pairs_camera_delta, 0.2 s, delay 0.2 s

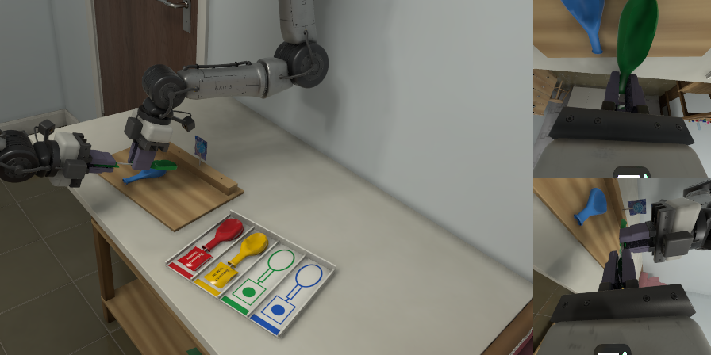R -329 -32 987, 73 4 68, 37 -86 -35, 6. L -271 -34 1031, -37 86 35, 57 51 -65, 13. Base. Camera 1470, 11 -82 -56

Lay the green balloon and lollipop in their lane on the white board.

R: position x=+20 y=+1 z=+19 grip=-6 | L: position x=+0 y=+0 z=+0 grip=-13 | base forward=+0 left=+0 turn_left=+0.0
